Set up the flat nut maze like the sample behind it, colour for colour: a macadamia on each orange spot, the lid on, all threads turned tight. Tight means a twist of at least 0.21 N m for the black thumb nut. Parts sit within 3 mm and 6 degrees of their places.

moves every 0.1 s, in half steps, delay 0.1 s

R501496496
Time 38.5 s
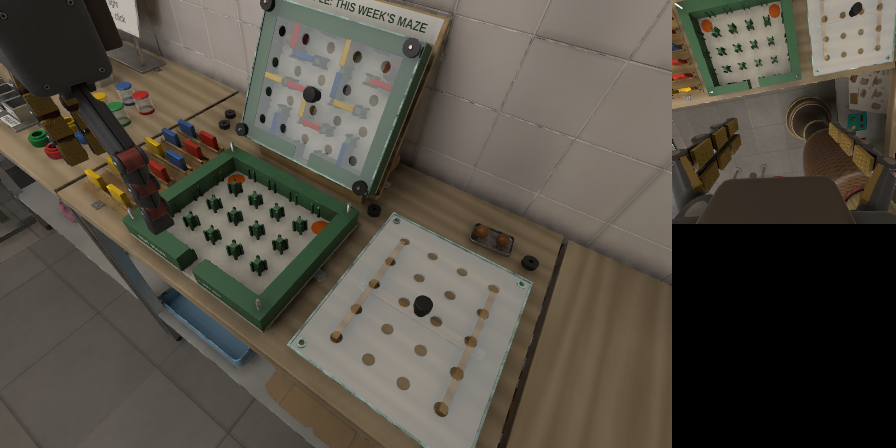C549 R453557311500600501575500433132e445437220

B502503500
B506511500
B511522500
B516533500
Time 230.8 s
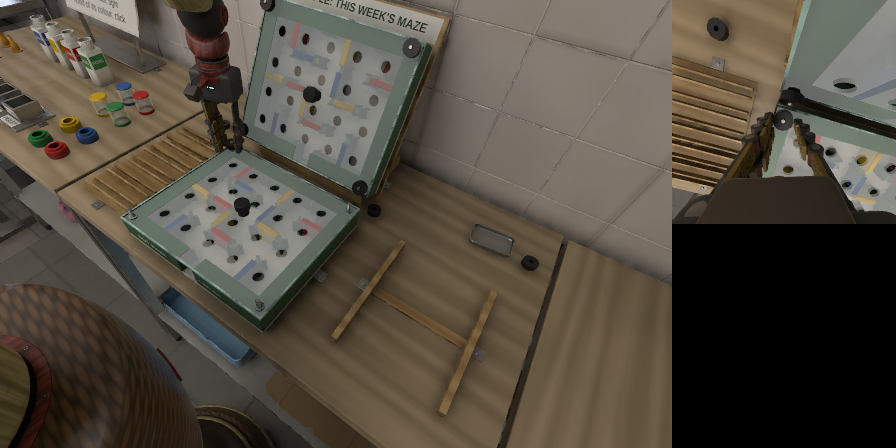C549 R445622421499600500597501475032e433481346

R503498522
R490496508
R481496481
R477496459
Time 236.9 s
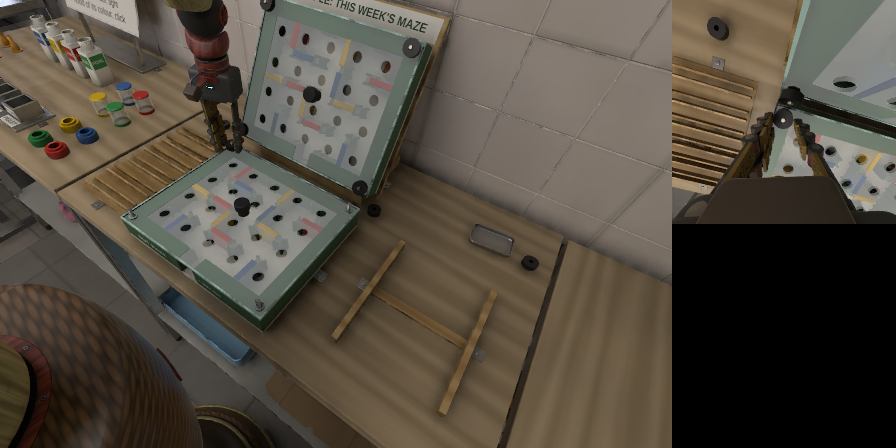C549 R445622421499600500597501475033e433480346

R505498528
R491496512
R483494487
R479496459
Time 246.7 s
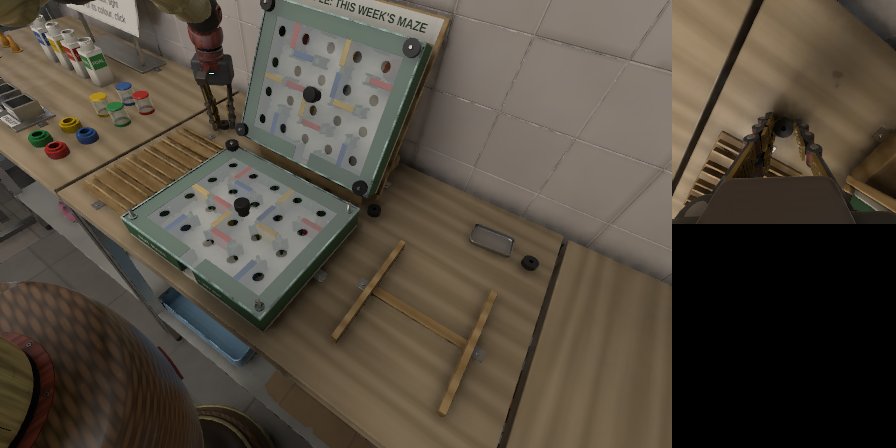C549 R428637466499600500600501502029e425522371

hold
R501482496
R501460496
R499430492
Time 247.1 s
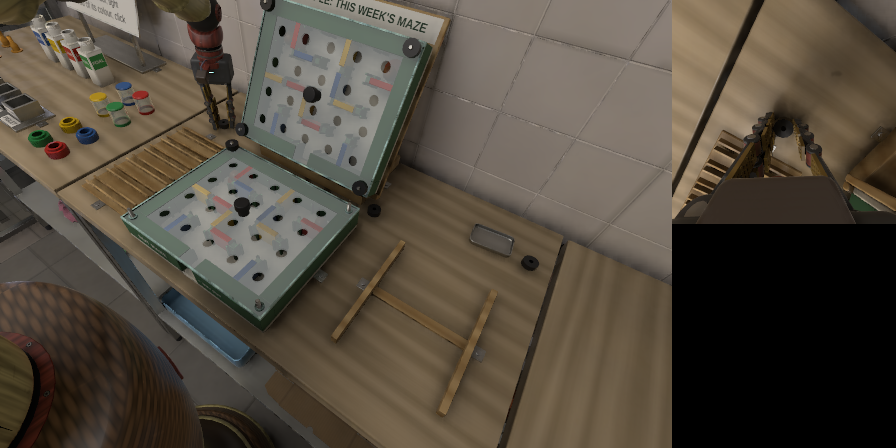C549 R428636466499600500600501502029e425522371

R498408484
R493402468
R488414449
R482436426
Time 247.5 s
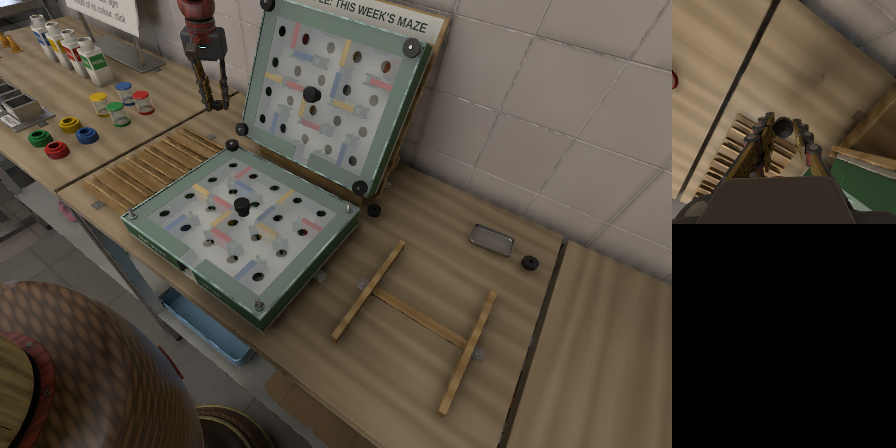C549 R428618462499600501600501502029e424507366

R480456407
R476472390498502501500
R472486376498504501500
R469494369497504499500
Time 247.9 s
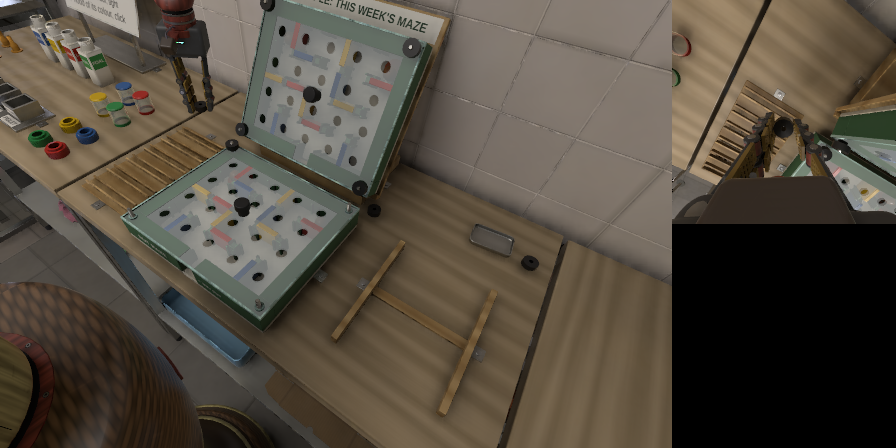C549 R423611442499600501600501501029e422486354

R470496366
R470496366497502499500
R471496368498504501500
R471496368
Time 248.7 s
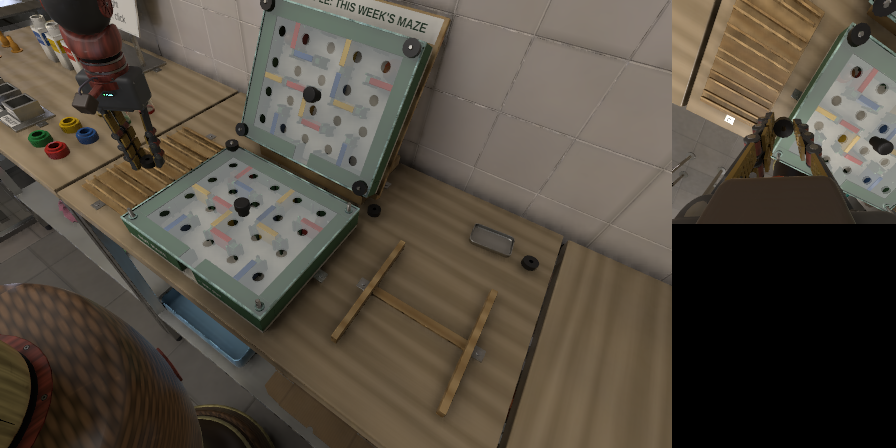C549 R411611386499600502600501497029e415460323

R478508400
R485514427498502501500
R491520456
R495518479
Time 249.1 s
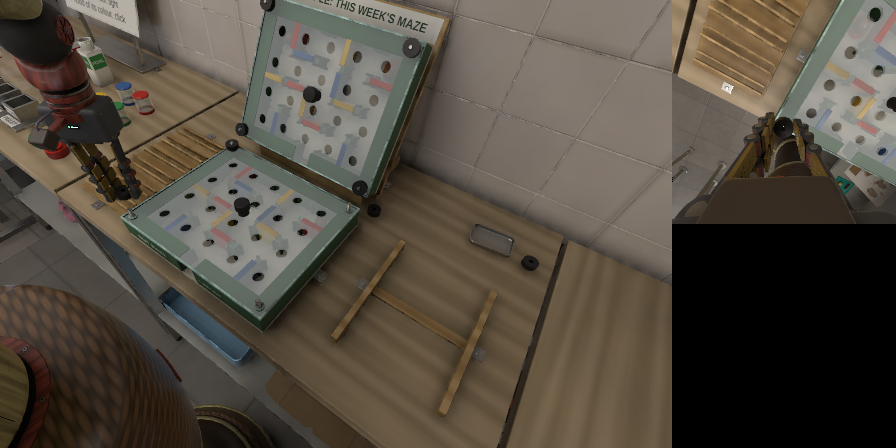C549 R407613367500600500600500495029e413456313

hold
hold
R501496496
hold
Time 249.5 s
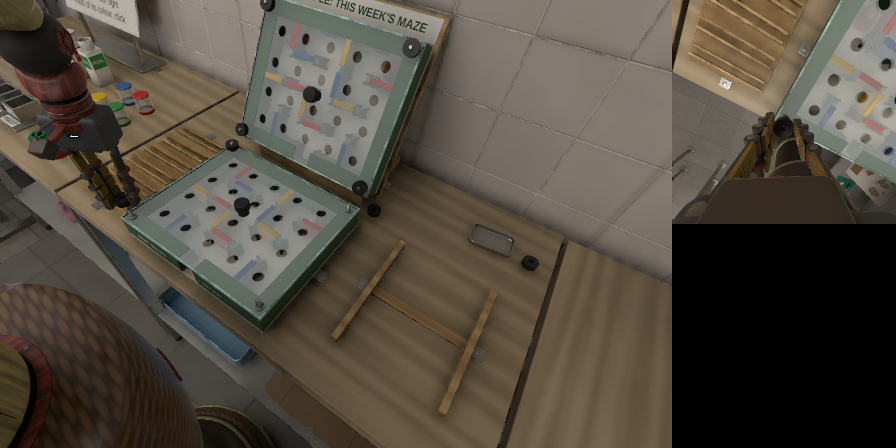C549 R407616366500600500600500495029e413457314

hold
hold
R502498495
R504500492
R504502492
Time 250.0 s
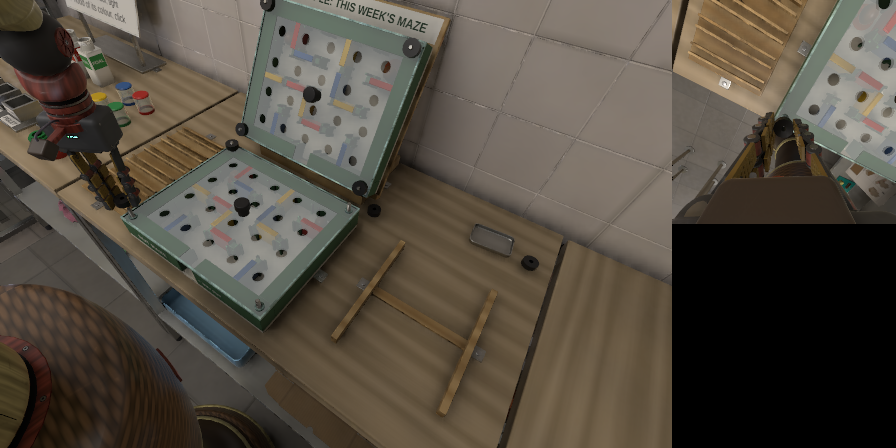C549 R407616366500600500600500495029e413457314

R502502495
hold
R499498498
hold
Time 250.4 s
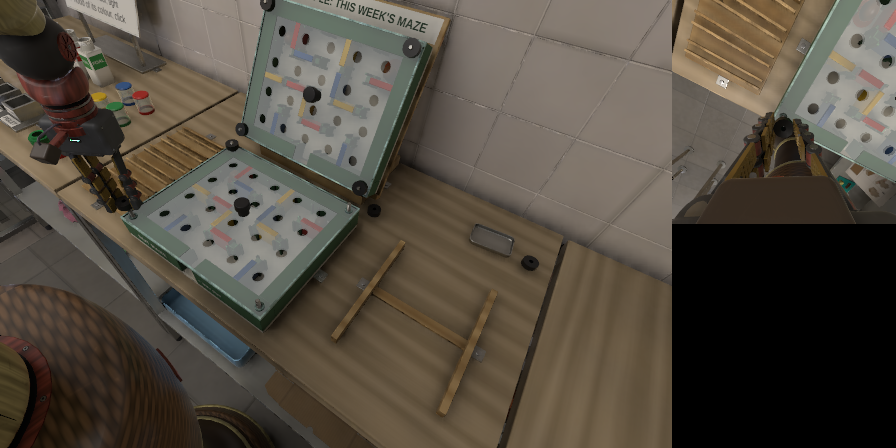C549 R407617365500600500600500495029e413457314

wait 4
R499498498
R499500498
R499502498
R499502498
R499502498
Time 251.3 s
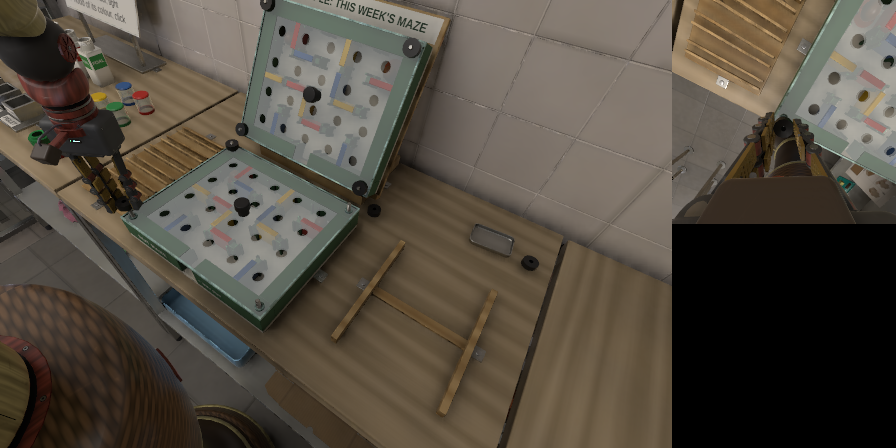C549 R407617365500600500600500495029e413458315

R499504498
R501508496
R501508496
R501508497
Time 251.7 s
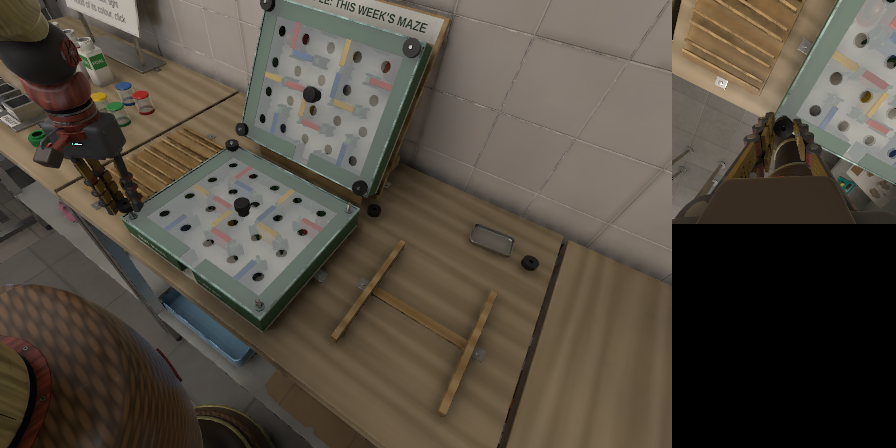C549 R407619366500600500600500495029e413459316

R501508497
R501506496
R499504496
R499504496
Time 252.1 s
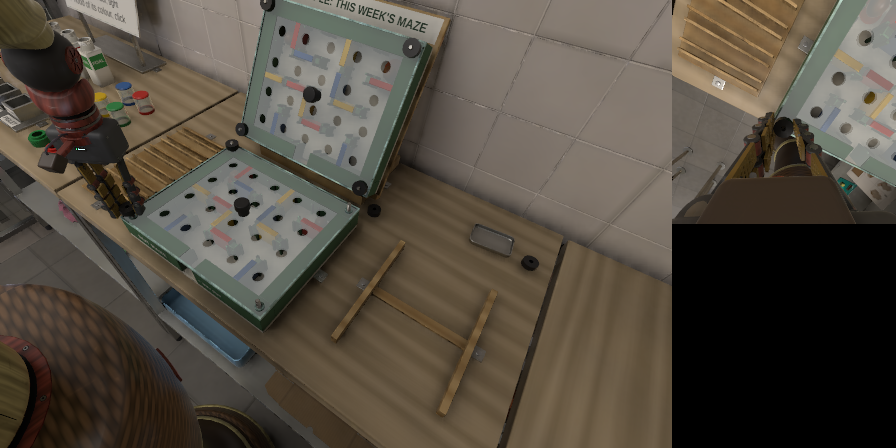C549 R407621366500600500600500495029e413460317

R501504496
R499496498500500500500
hold
hold
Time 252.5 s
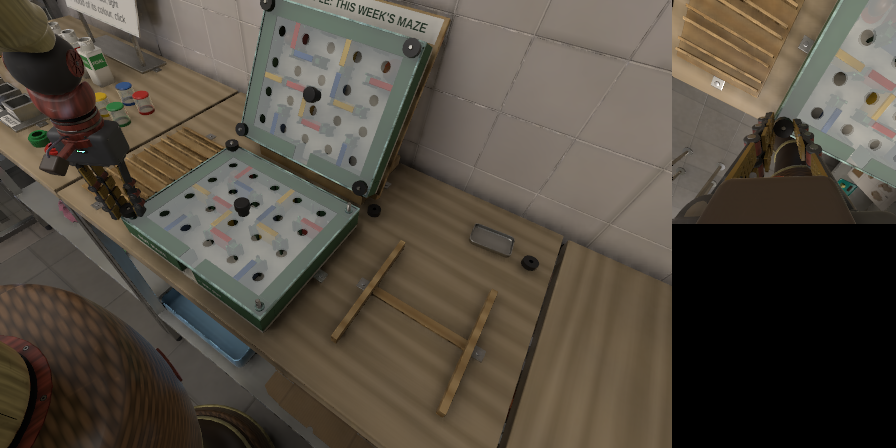C549 R407622366500600500600500495029e412461318

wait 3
R499496498500502500500
R499496498500516500500
R499496498502530499500
R499496498502524499500
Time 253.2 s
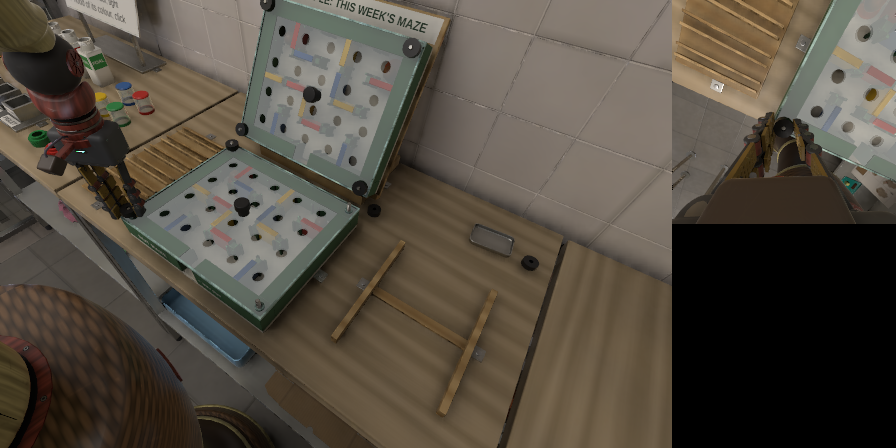C549 R407622366500600500599500488029e412461318

hold
R499496498500502500500
hold
R499496498500500500510
R497498497500500500503
R494498494
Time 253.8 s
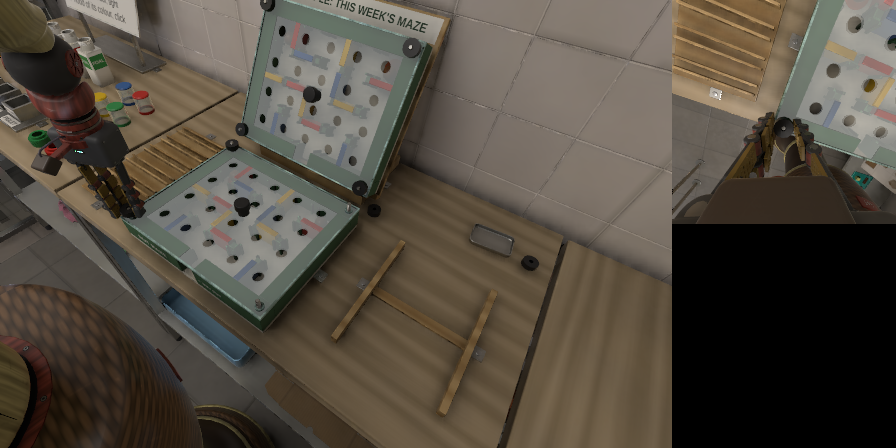C549 R407622366500600501598500481029e412461318

R487498488
R481498477
R488496470
R498496471
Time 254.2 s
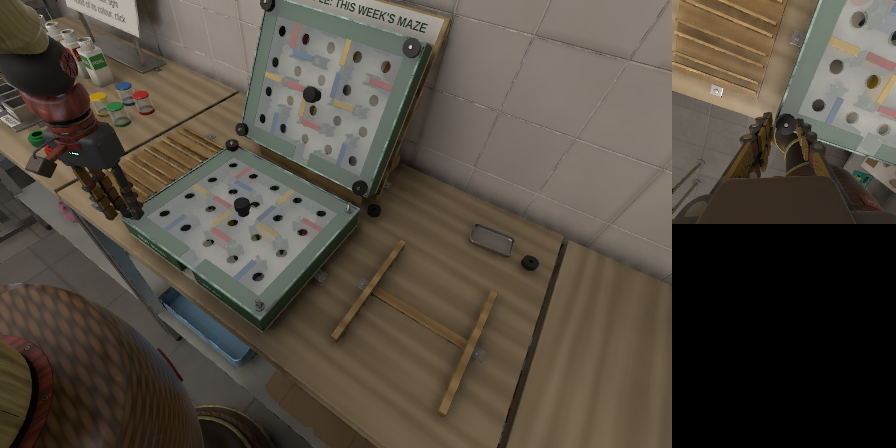C549 R405622364500600501598500481037e411460317

R507496495
R520498521
R521498537
R516498535
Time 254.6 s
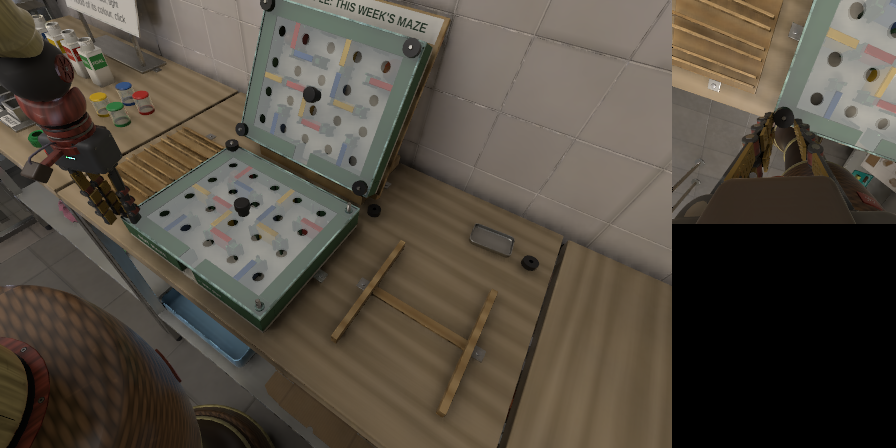C549 R406622363500600501598500481032e412460317

R503498522
R491498505
R483496481
R479496459
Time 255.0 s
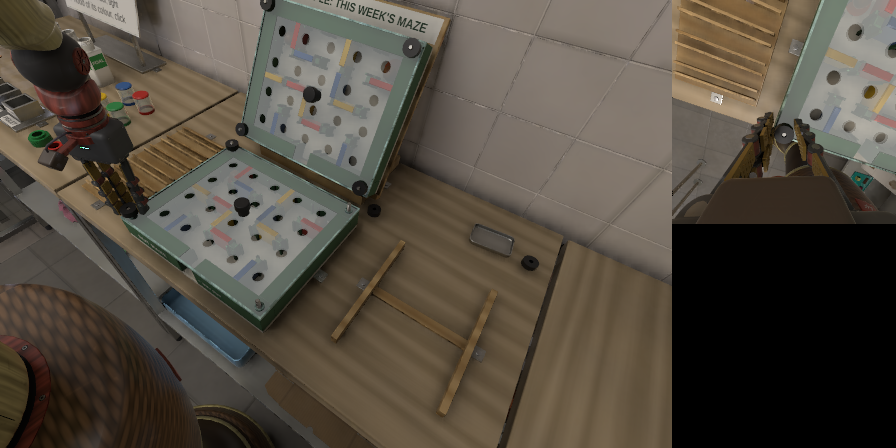C549 R407622368499600500598501480032e413461320

R483496453
R493496462
R506496494
R519496519
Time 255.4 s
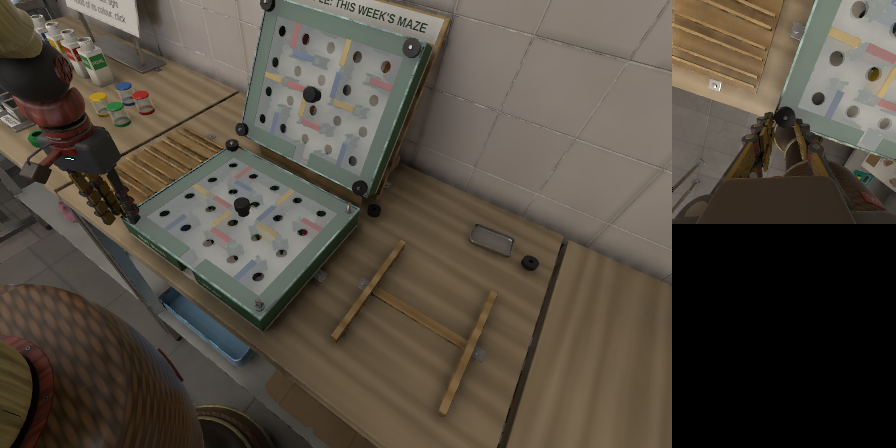C549 R405622361500600501598500481032e411460316

R523498534
R516498535
R503498522
R491496505
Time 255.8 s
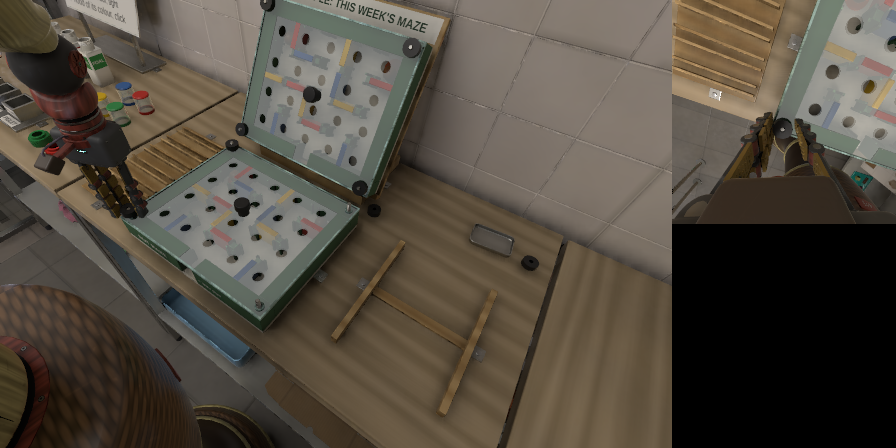C549 R408622367499600500598501481034e413461319

R483496481
R477496459
R483496451
R493496462
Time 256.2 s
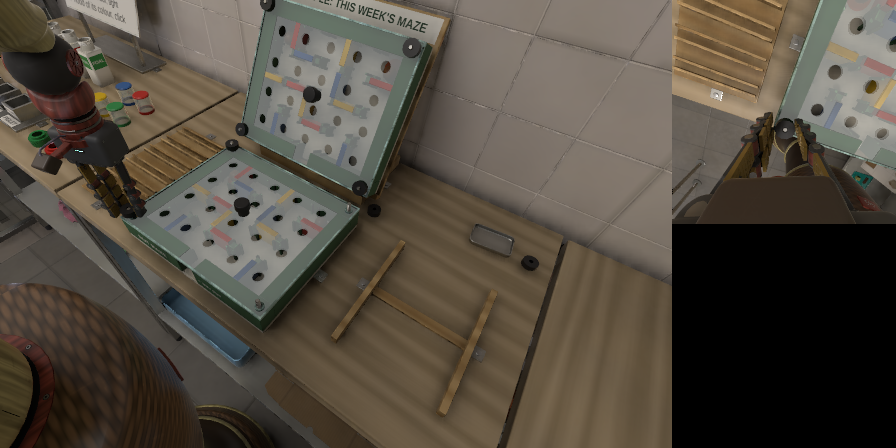C549 R406622365500600501598500481034e412460317

R506496494
R519498519
R523498534
R516498535
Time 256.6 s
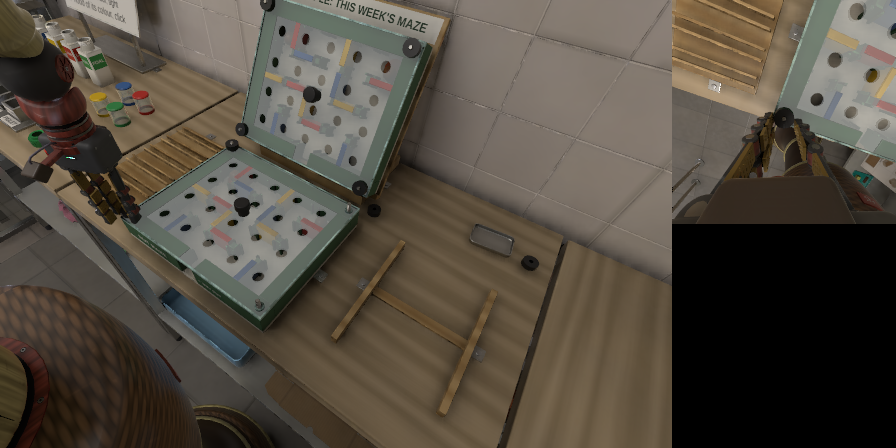C549 R406622363500600501598500481033e412460317

R503496522
R491496505
R483496481
R479496459
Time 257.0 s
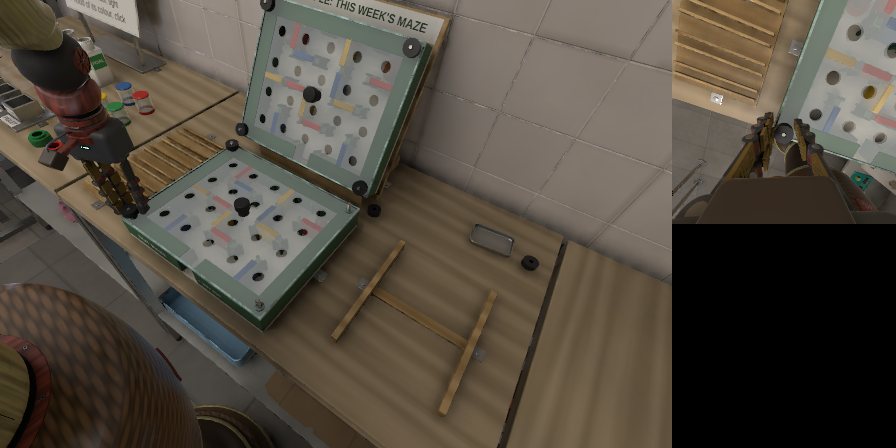C549 R407622368499600500598501480032e413461319

R485496450
R493496462
R506496492
R519498519
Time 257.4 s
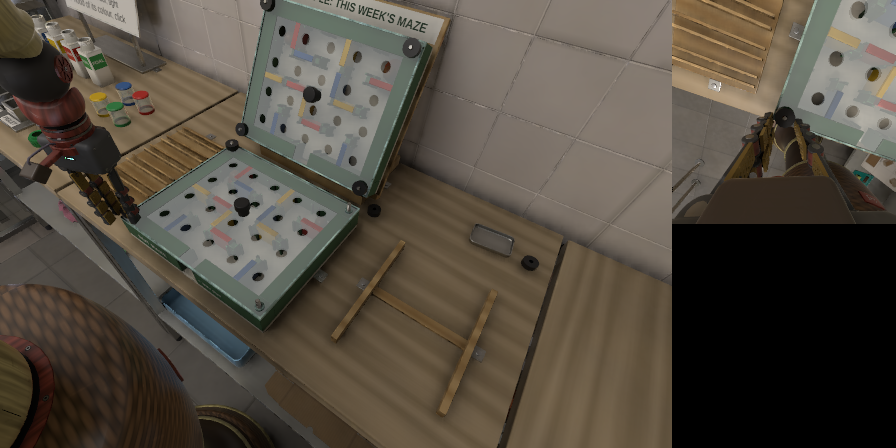C549 R405622361500600501598500481032e411460316

R523498534
R516498535
R503498522
R491496505
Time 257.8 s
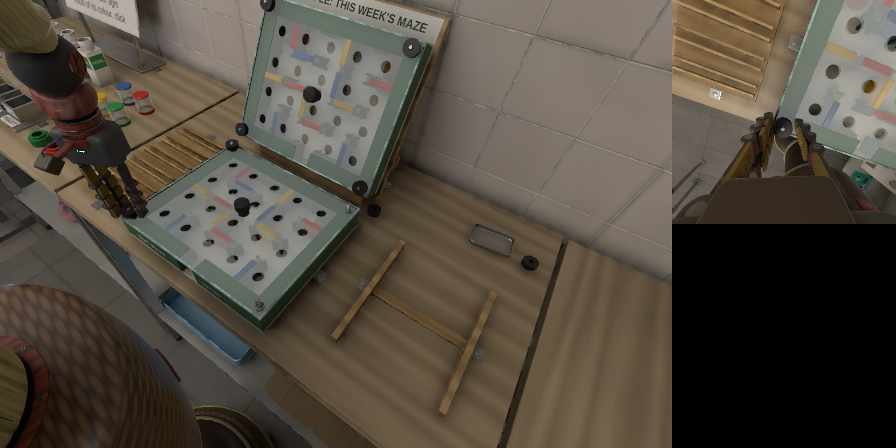C549 R408622367499600500598501481034e413461319

R483496481
R477496459
R483496451
R493496462
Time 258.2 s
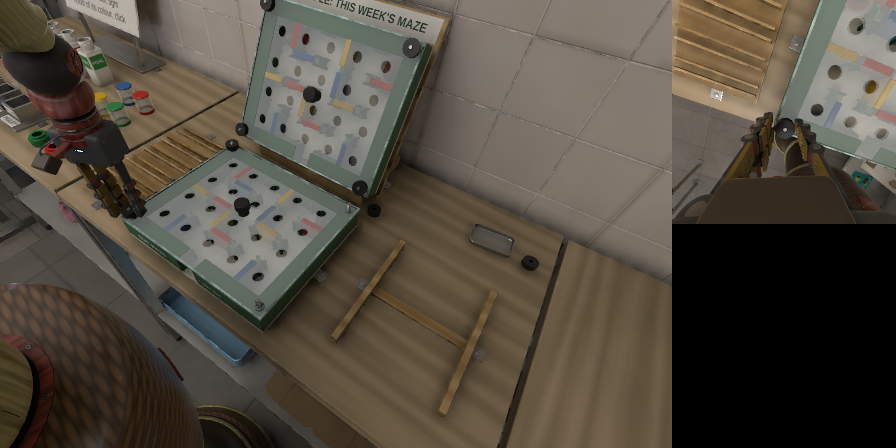C549 R406622365500600501598500481034e411460317

R506496494
R520498521
R523498534
R516498535
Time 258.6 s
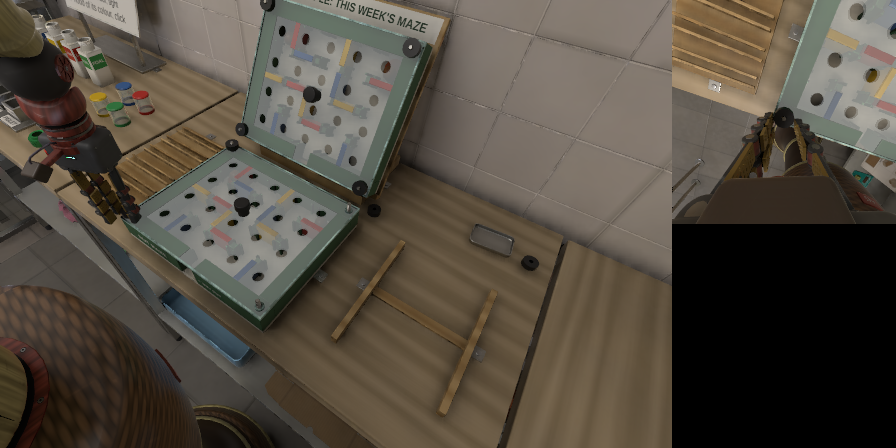C549 R406622363500600501598500481033e412460317

R503498522
R491498505
R482496479
R478496457
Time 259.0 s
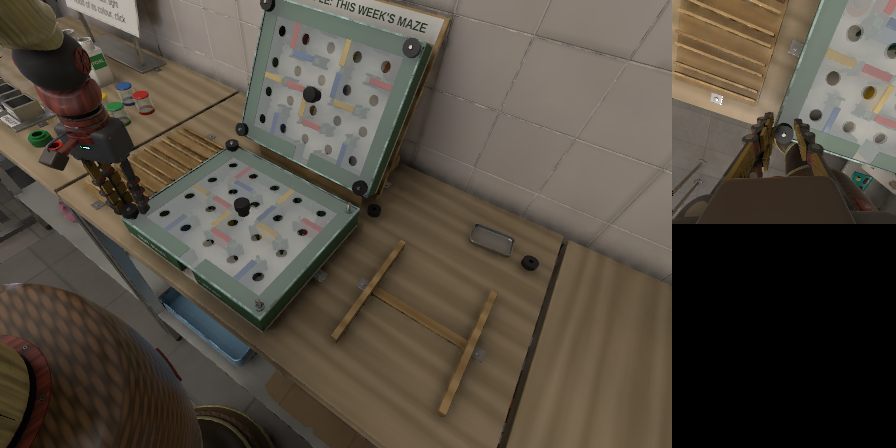C549 R407622369499600500598501480032e413461320

R485496450
R493496462
R506496494
R519498519
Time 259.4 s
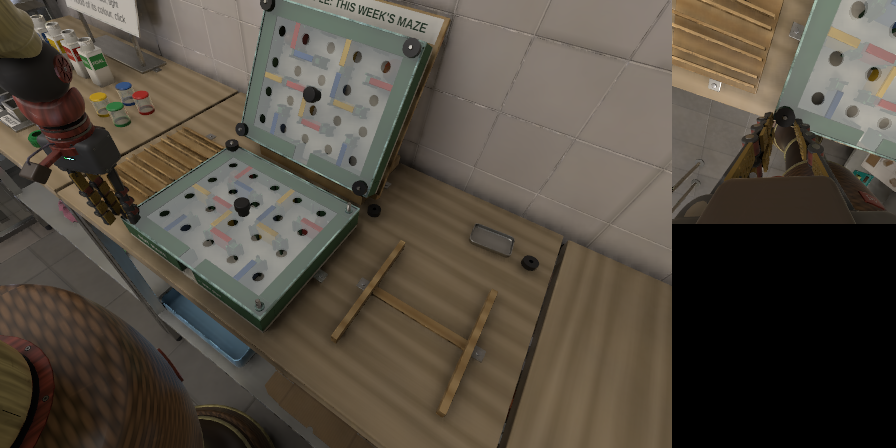C549 R405622361500600501598500481032e411460316

R523498534
R516498535
R503498522
R491496505
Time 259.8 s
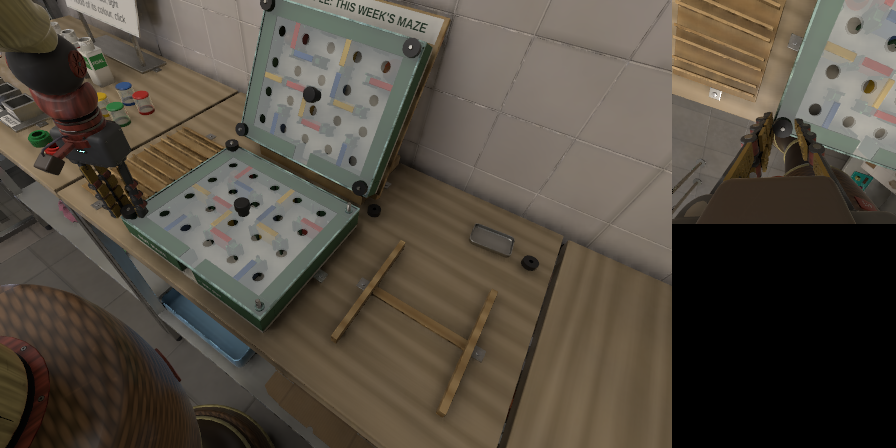C549 R408622367499600500598501481034e413461319

R483496481
R477496459
R483496451
R492496460
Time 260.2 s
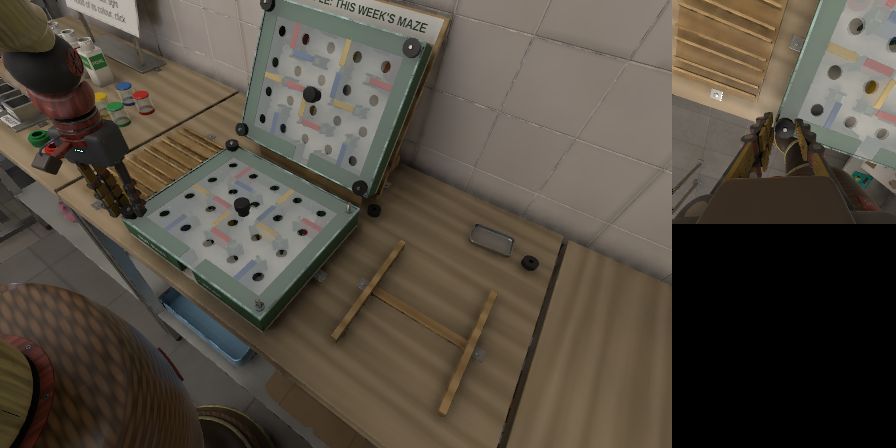C549 R406622365500600501598500481034e411460318

R497496478
hold
hold
hold
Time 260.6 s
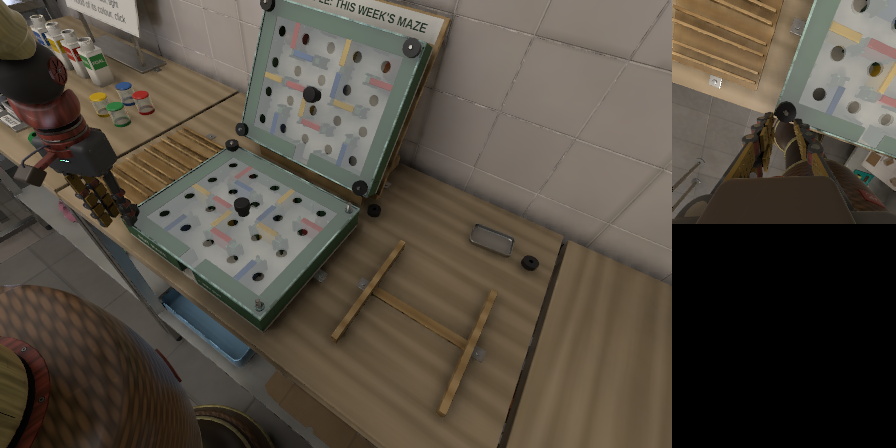C549 R405622360500600501598500481032e411459315

hold
hold
R498496494
hold
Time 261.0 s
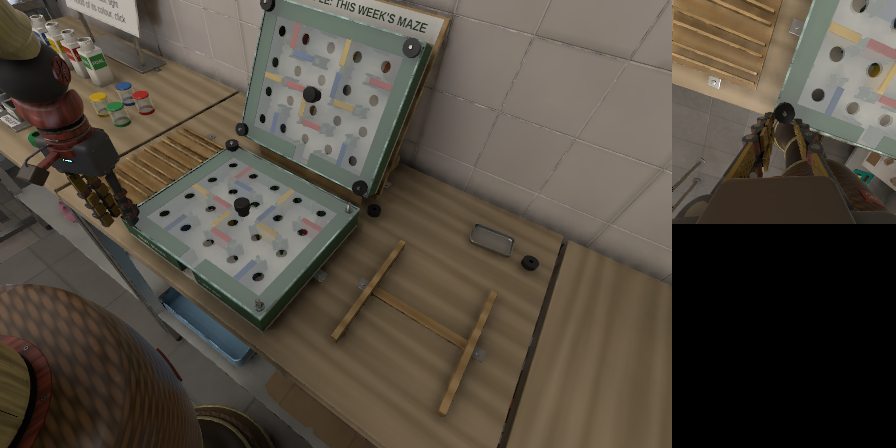C549 R405622360500600501598500481032e411459315

R501498496
hold
hold
hold
R510496511
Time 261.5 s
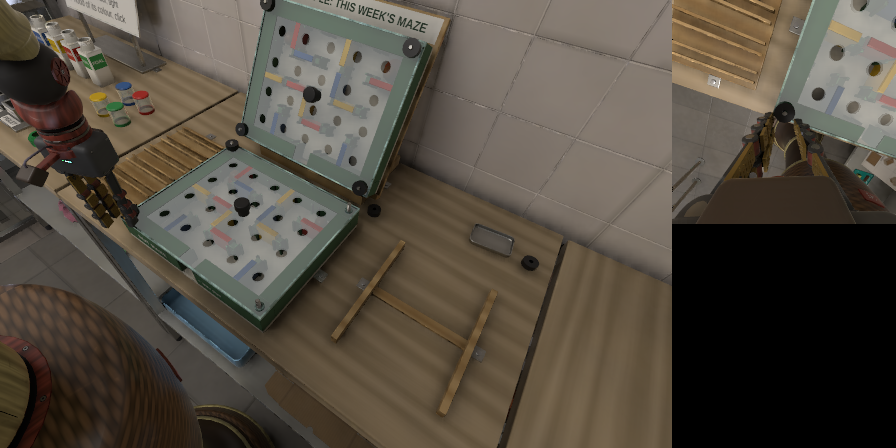C549 R405622360500600501598500481032e411459315

R518496528
R519496536
R517498536
R504498524
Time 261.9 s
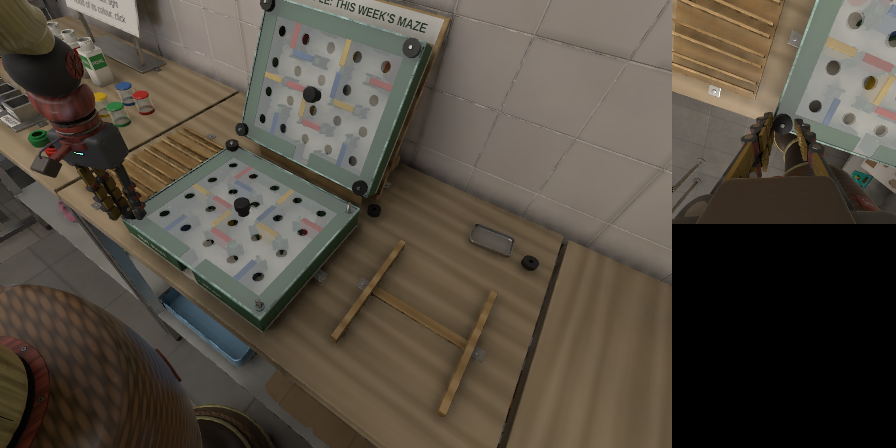C549 R407622366499600500598501481033e413461318

R492498507
R483496483
R479496459
R483496451
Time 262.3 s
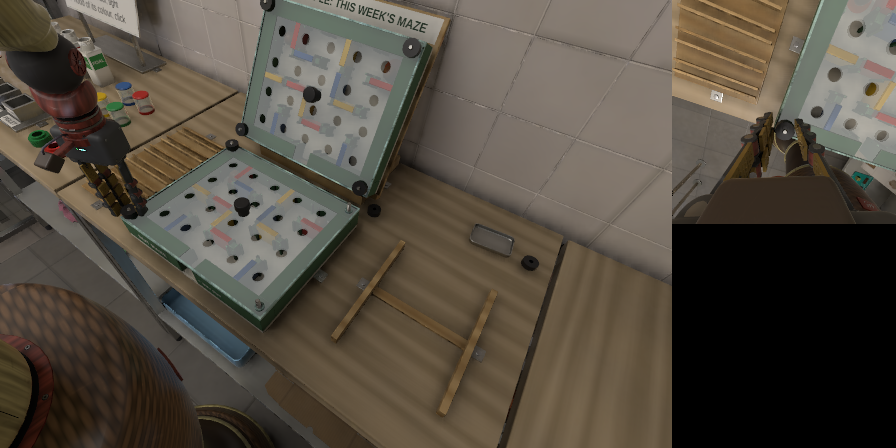C549 R406622366500600500598500481034e412461319

R493496462
R506496494
R520496521
R523498536
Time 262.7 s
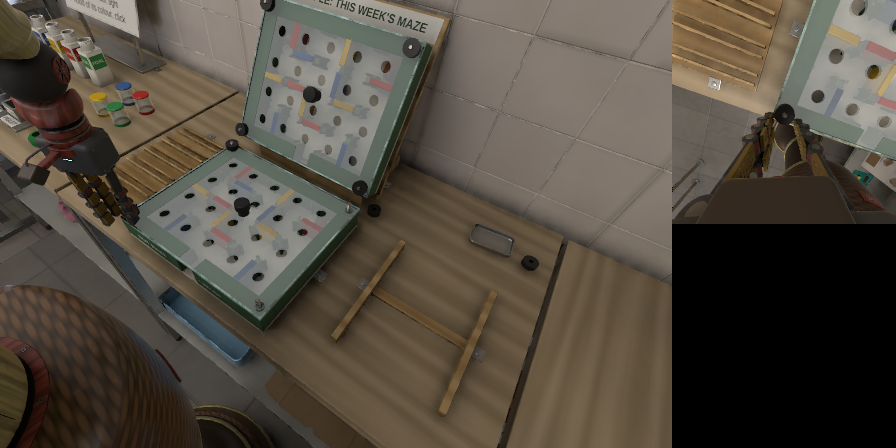C549 R406622362500600501598500481032e411460316

R516498535
R503498522
R491498505
R483496481
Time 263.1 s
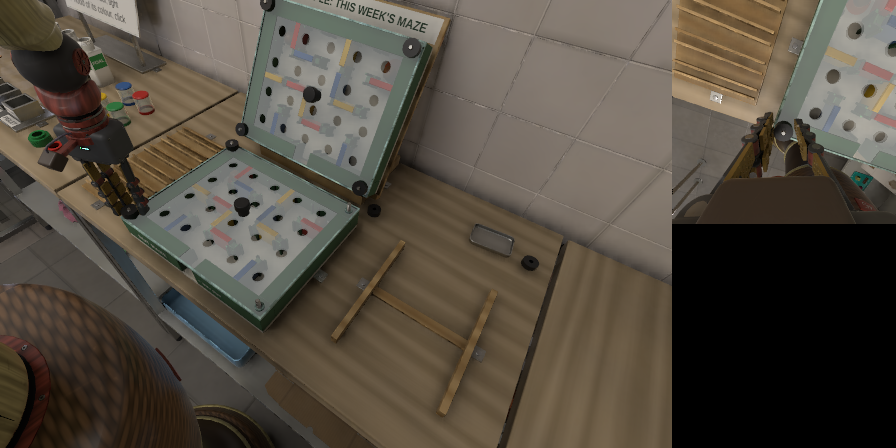C549 R407622368499600500598501481032e413461319

R479496459
R483496451
R493496462
R505496490
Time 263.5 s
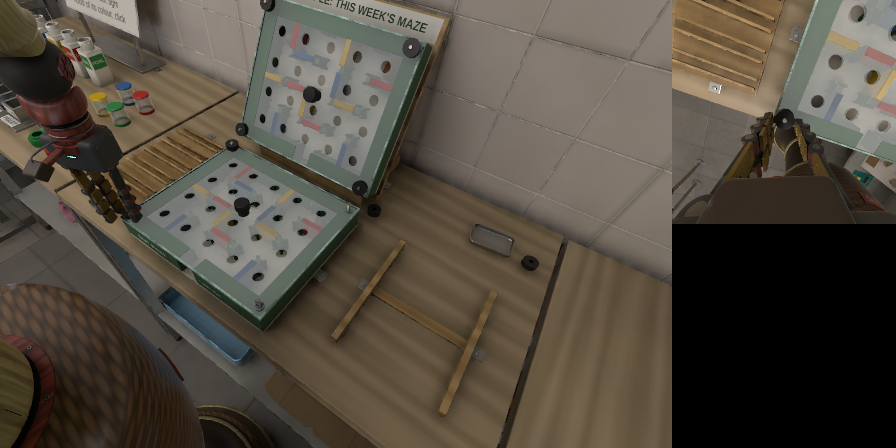C549 R405622362500600501598500481032e411460316

R520496521
R523498534
R517498536
R506498530
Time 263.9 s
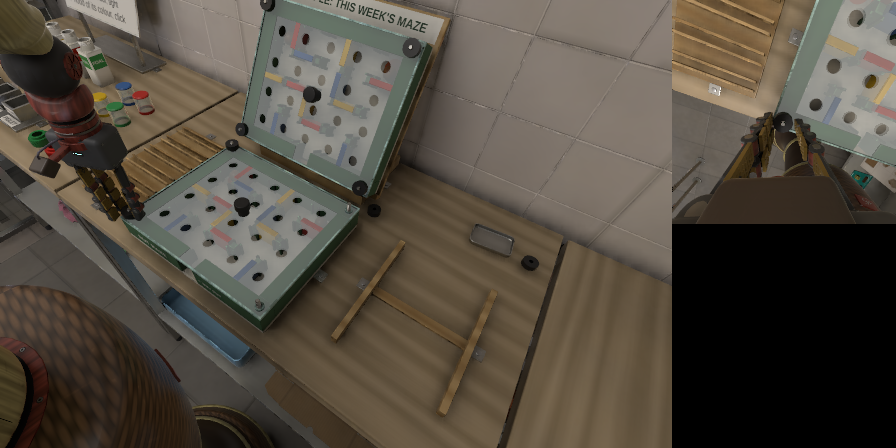C549 R407622365499600500598501481034e413460318

R492498513
R485496488
R478496457
R483496445
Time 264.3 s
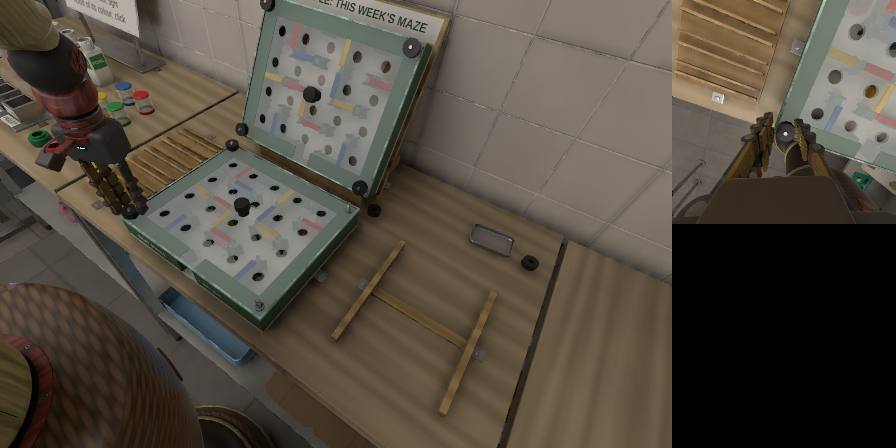C549 R407622367500600501598500481035e412461319

R491498450
R504498482
R515498514
R521498537
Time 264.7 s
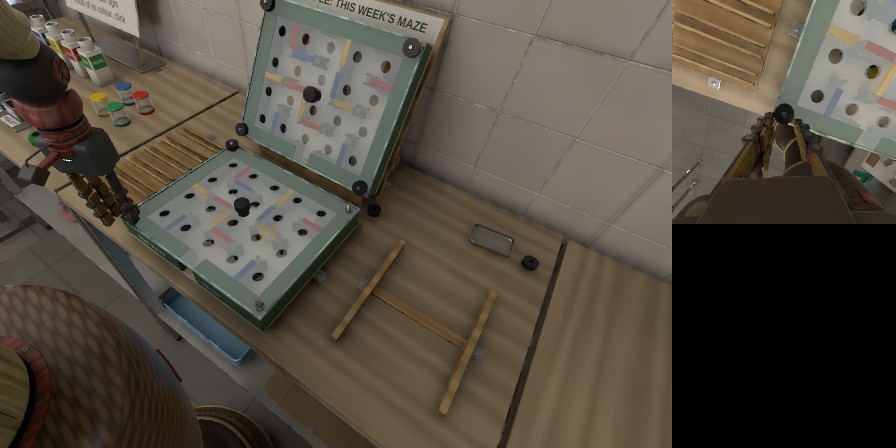C549 R406622361500600501598500481032e411460316

R518498538
R506498530
R491498512
R484496484
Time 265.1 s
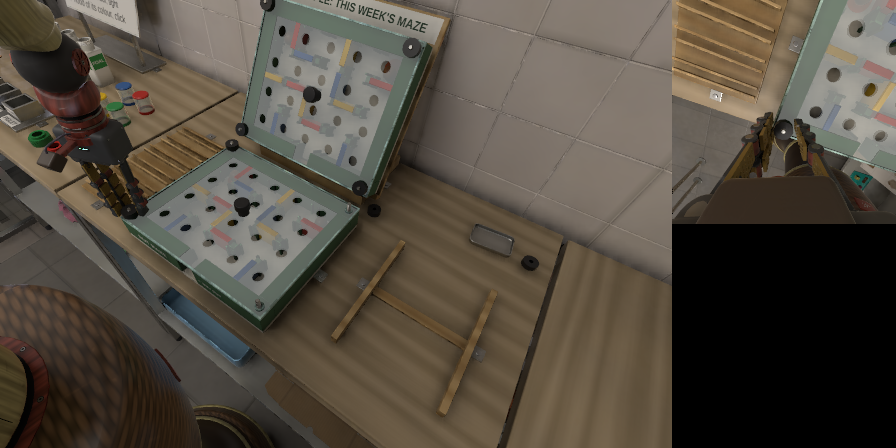C549 R407622368499600500598501481032e413461320

R478496457
R483496446
R491498450
R503498480
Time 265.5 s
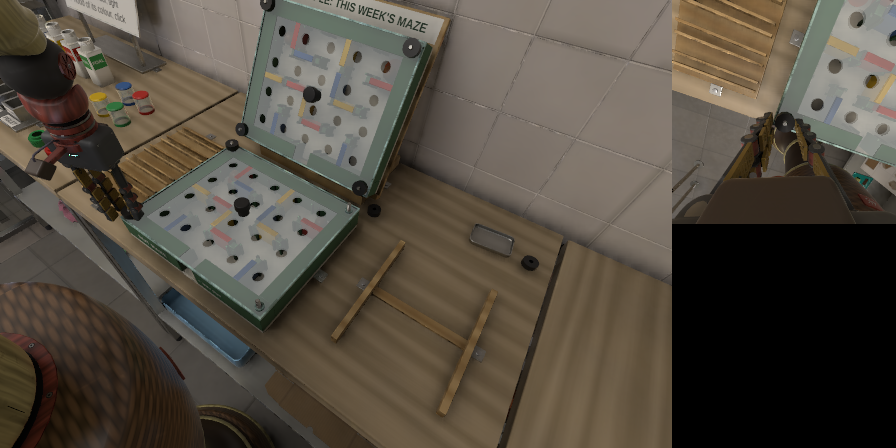C549 R406622363501600502598500481034e411460316

R515498514
R521498537
R517498536
R505498528
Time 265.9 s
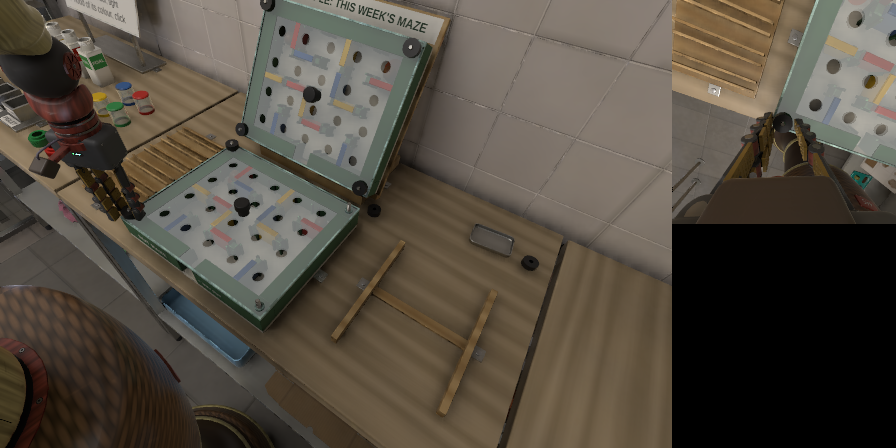C549 R407622365500600500598500481034e413461318

R493498511
R482496485
R478496457
R483496446
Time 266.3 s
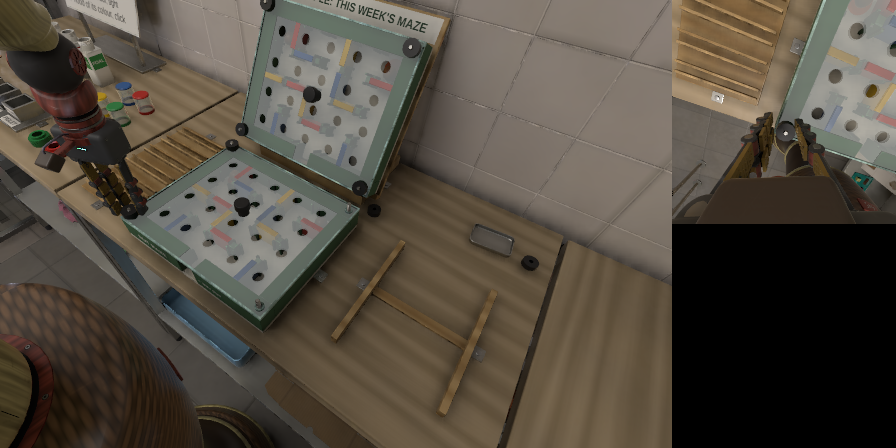C549 R406622367500600501598500481035e412461319

R490496455
R504496482
R515498512
R519498529
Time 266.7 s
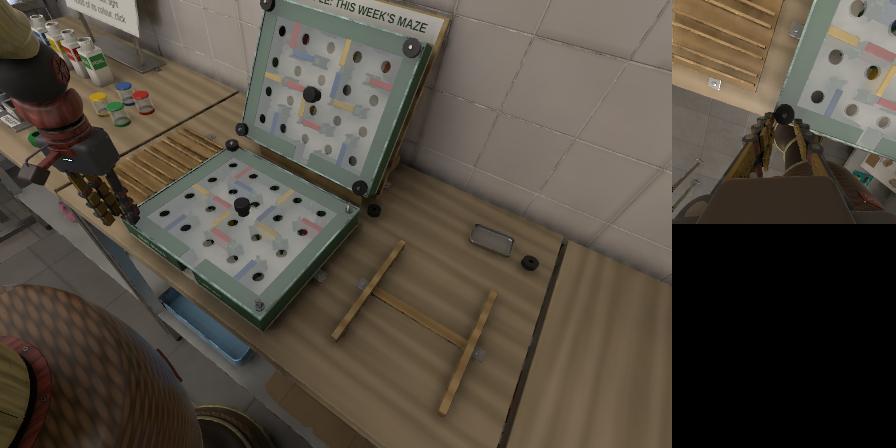C549 R406622362500600501598500481032e411459316

R514498527498498501500
R505498515500484500500
R497496503502470499500
R495496493502462499500
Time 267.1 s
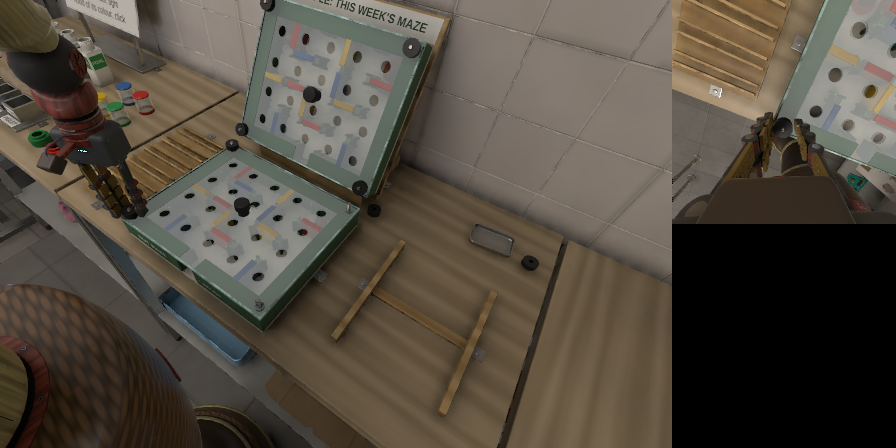C549 R407622366499600500599501489033e413461319

R497496491502464499500
R497498492500476500500
hold
hold
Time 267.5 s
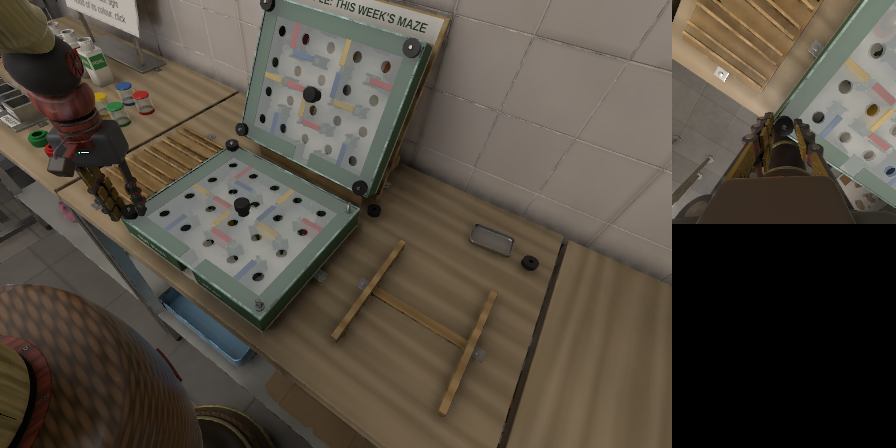C549 R407622366500600500600500510032e412461318

hold
hold
R501496496500502500468
hold
hold
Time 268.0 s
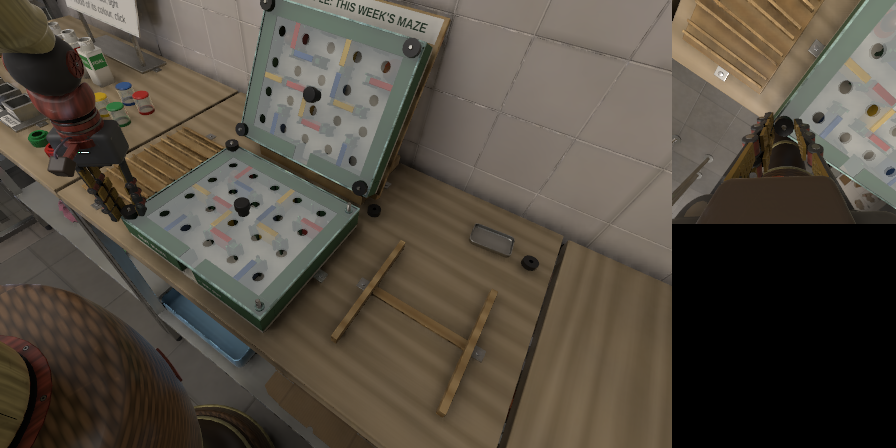C549 R407622366500600500600500509032e412461318

R499496498500502500500
R499496498500510500500
R499496498502516499500
R499496498502520499500
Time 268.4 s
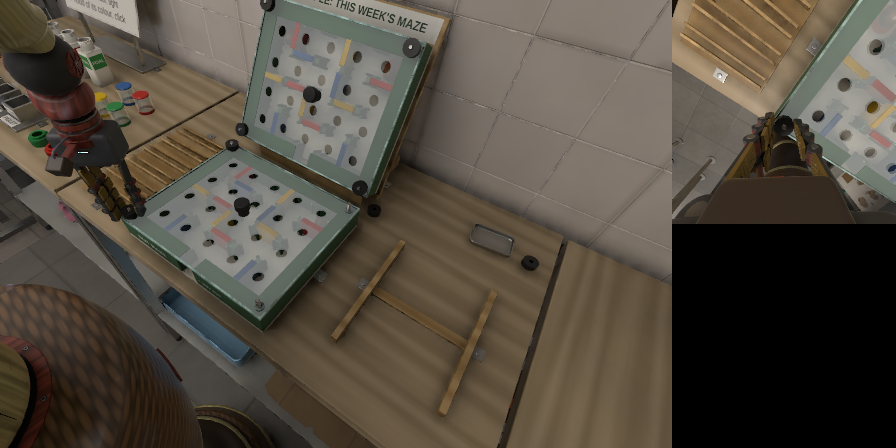C549 R407622365500600500600500504030e412461318

R500496500500518500500
R500496500501512502500
hold
hold
